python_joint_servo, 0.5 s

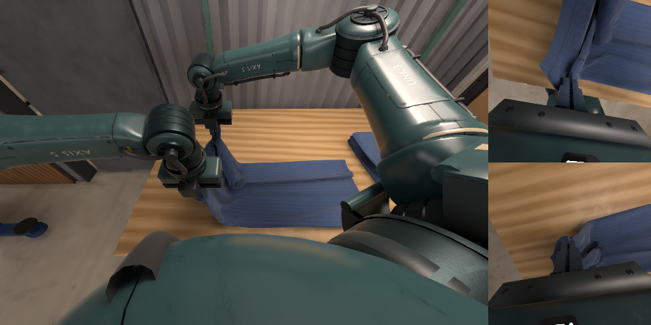R joints 106 29 -111 91 -84 76 -95, 520 -136 970, 13 -5 -99, -43 -90 -1, 3. L joints 97 12 -95 115 -94 83 -101, 337 -36 969, 14 -6 -99, -42 -91 0, 3. Torso joints 395. Base. Head -26 49. Camera 100 -34 1320, 60 -29 -75, -43 -90 0
right.servo_j([1.849, 0.503, -1.943, 1.587, -1.465, 1.320, -1.651])
right.gripper.move(0.003)
left.servo_j([1.688, 0.203, -1.656, 2.009, -1.641, 1.441, -1.767])
left.gripper.move(0.003)
torso.move(0.395)
base.move(0.000, 0.000, 0.000)
head.move(-0.449, 0.848)

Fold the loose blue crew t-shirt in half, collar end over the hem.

right.servo_j([1.967, 0.668, -1.910, 1.705, -1.410, 1.426, -1.709])
right.gripper.move(0.000)
left.servo_j([1.785, 0.051, -1.545, 1.911, -1.503, 1.508, -1.713])
left.gripper.move(0.006)
